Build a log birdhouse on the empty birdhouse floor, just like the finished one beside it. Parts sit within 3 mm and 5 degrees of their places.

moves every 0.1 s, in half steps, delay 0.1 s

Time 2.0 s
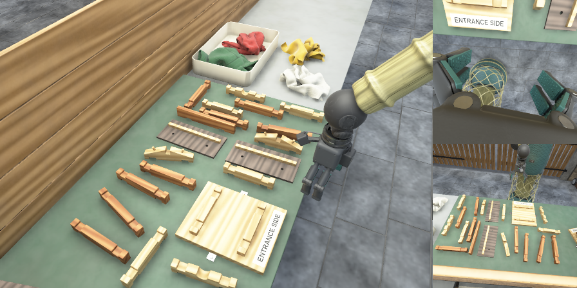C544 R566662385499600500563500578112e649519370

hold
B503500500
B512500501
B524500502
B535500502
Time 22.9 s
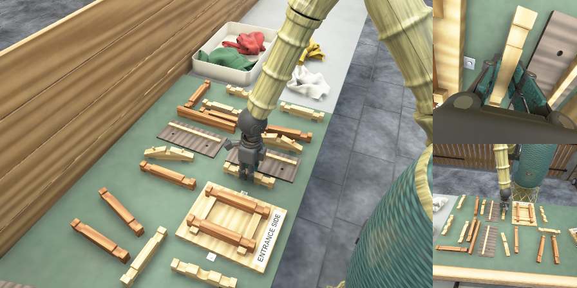C544 R525710432500600499544501590023e571541436

R498476498500498500500
R495452493500492500500
R486438483500476500500
R474436472500458500500
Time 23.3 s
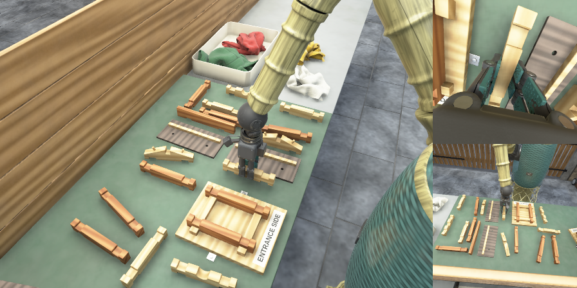C544 R524703431500600499540501592023e576538436

R461444462500448500500
R456454458500444500500
R452462453500444500500e510510523
R450466451500444500500
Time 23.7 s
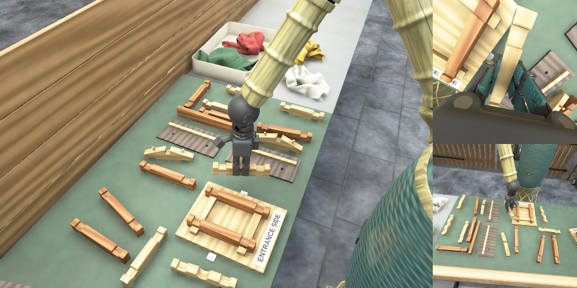C544 R516691423500600500502500600023e583535439

R450472449498442500500
R449474447498442500500
R449478447500444502500
R447482447500444502500
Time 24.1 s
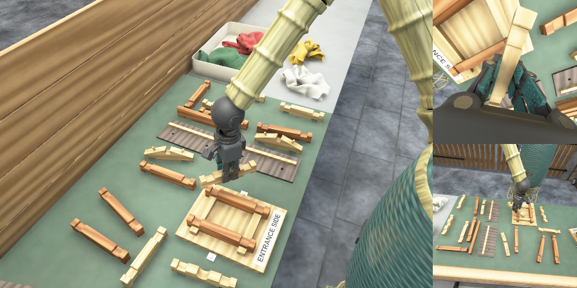C544 R505685412501600500460500591023e581539442

R447490445498444500500e467534515
R447500447498444500500e459540514
R454518456500446502500e453542508
R463532463500452502500
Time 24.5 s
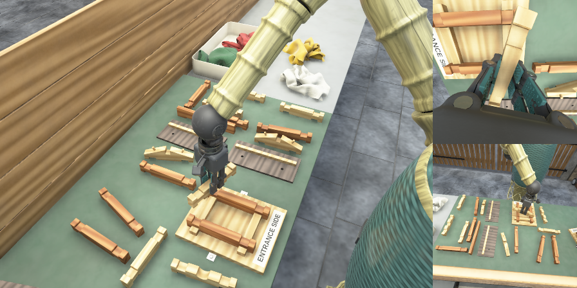C544 R494684400501600500426500567023e573545444

R478536476500460502500
R491532489498470502500
R498520496
R502506500500496500500
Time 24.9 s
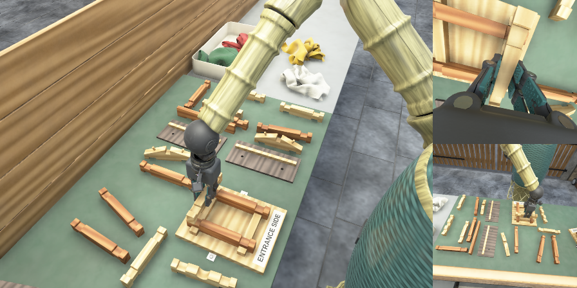C544 R490691396500600500411500545023e565553445

hold
hold
R500514498
R500526496
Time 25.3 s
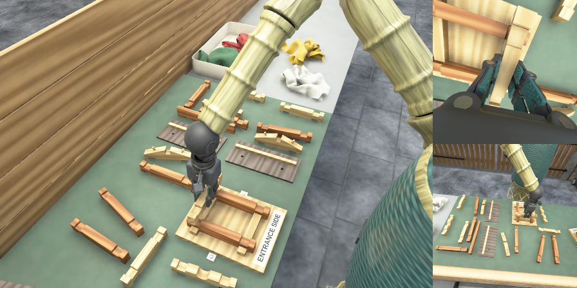C544 R490692396500600500410500544023e565554445

R500530496
R500526498502500500500
R502522500
R500516500e492512503
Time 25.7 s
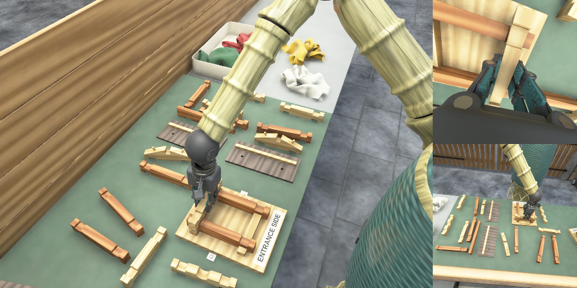C544 R490698396500600501410499544023e561556444

R500512500e495512506
R500508500500500500517e496506502
Re498502500
hold
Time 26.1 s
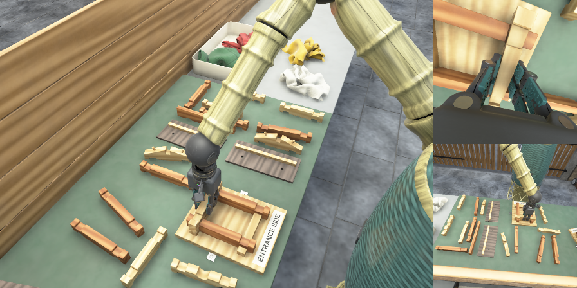C544 R490700396500600501410499544033e560558444

hold
R500494500
R500470500
R494444495
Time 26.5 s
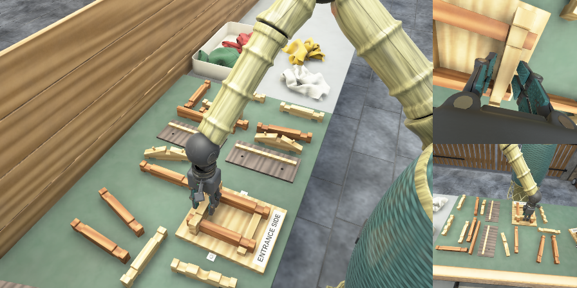C544 R490699396500600501410500544040e560558444

R472438475
R446450455500502500500
R425472439e455512462
R420490434498502500500
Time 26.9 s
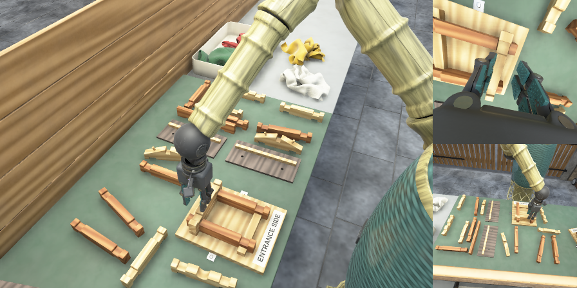C544 R482688389500600501411499545040e561553441

R420500434498504500500
R420502434
R418508430e437536446
R422514435500502502500e438540448
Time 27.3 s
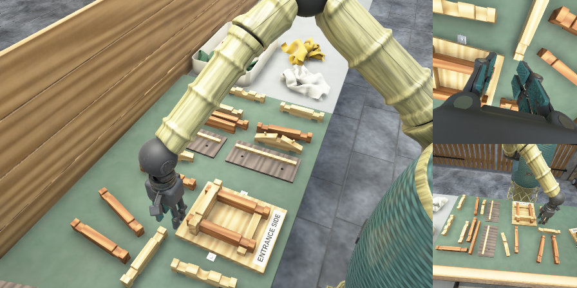C544 R464687375501600500412500547040e548559430

R427522441e442544449
R436526448500502502500e448544451
R455534462
R474536478500502502500
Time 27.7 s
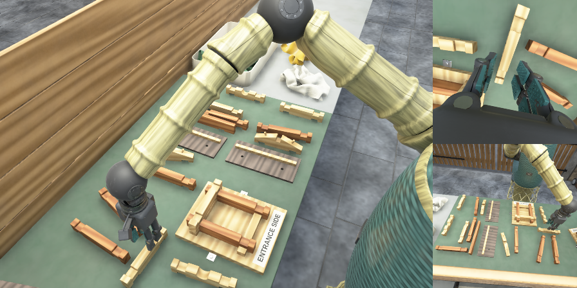C544 R450692362501600500412500548040e535569419

R489524493
hold
hold
hold
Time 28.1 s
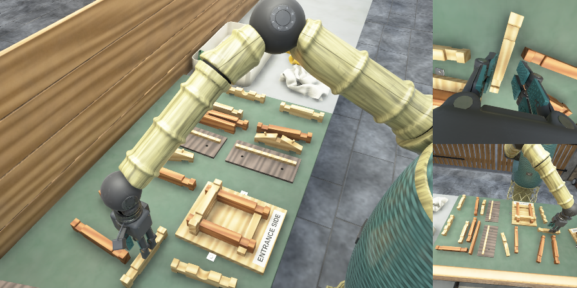C544 R447696360500600500413500548040e531573416

R504520498
R505542494
R505554494500500502500
R500550498
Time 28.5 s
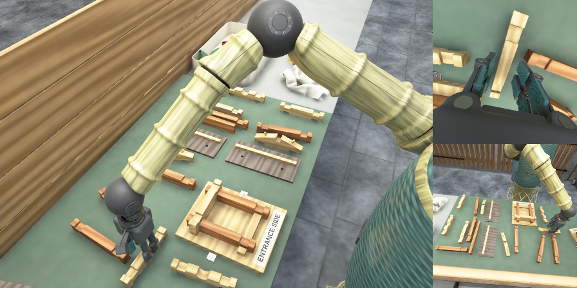C544 R448702360500600500413500549040e530575415

R502538500e488522497
R500522498e492516499
R500510500e496508500
Re498502500
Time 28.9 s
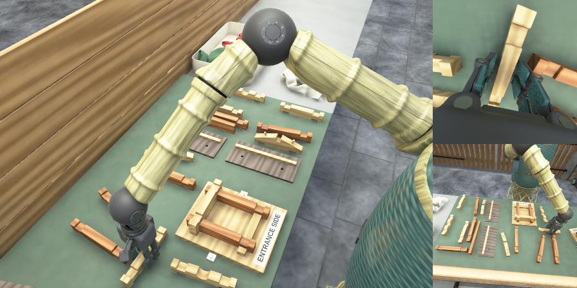C544 R448709360499600500413499548040e528579414

hold
R500500500500500500460
R500500500
hold
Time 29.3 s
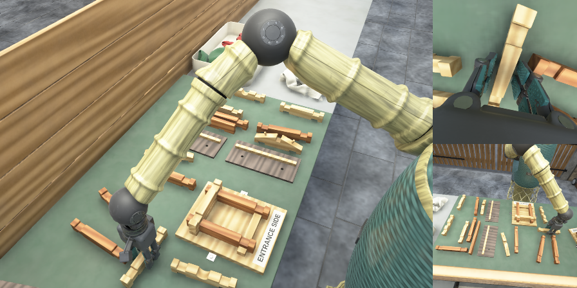C544 R448710360499600500413499548036e527579414

hold
hold
hold
R502486500
R502460500
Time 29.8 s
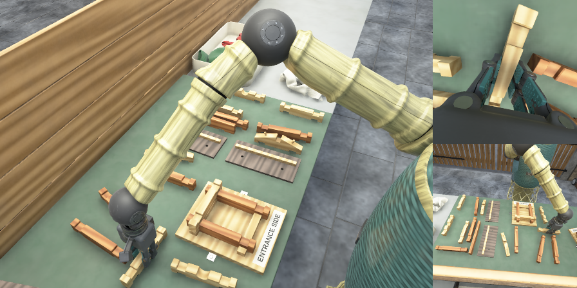C544 R448709360499600500413499548023e527579414

R512432503
R526412506e538444520
R549414512e550436529
R573428519500498498500e559432533
